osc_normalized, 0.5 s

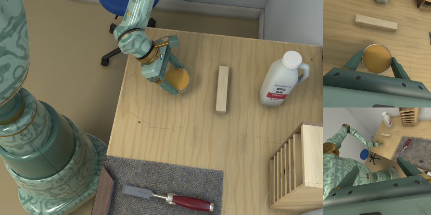R 441 -36 557, -26 72 -64, 91 -4 -42, 110. L 274 463 57, 47 39 -79, 65 -76 1, 79. Camera 684 109 964, -36 26 -90, 60 80 -1

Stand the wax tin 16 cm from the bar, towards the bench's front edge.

[0.000, 0.000, 0.000, 0.000, 0.000, 0.000, -1.00, -0.102, -0.035, -0.173, 0.007, 0.005, 0.012, -0.25]
